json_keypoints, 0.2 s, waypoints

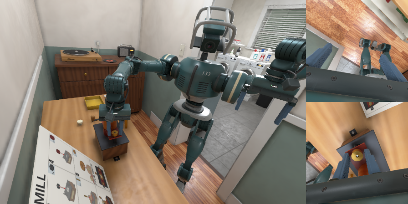R 609 -118 135, 0 -2 -100, 77 -64 1, 34. L 357 312 316, 0 0 -100, 0 -100 0, 110. Base. Camera 912 220 529, -76 -45 -47, -56 82 13
{"right": {"points": [610.0, -116.4, 255.2, 588.6, -101.0, 135.0, 630.2, -135.5, 135.3]}, "left": {"points": [356.9, 312.1, 436.1, 357.0, 247.1, 316.1, 356.9, 377.1, 316.1]}, "base": [0.0, 0.0, 0.000]}

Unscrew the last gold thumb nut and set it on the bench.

{"right": {"points": [610.6, -116.4, 255.5, 600.9, -92.9, 135.1, 619.2, -143.8, 135.9]}, "left": {"points": [356.6, 312.2, 435.6, 356.7, 247.2, 315.6, 356.7, 377.2, 315.6]}, "base": [0.2, 0.5, 0.000]}
